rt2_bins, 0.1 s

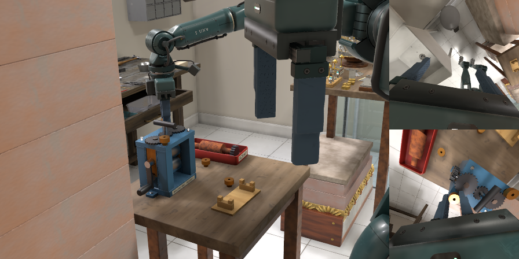R 530 -400 162, -1 0 -100, -7 100 0, 24. L 454 382 414, 0 0 -100, 0 -100 0, 110. Base. Camera 577 769 561, -10 -93 -35, -99 12 -4

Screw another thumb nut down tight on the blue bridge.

0 128 128 128 129 128 85 254 128 128 128 128 128 128 0 128 128 128
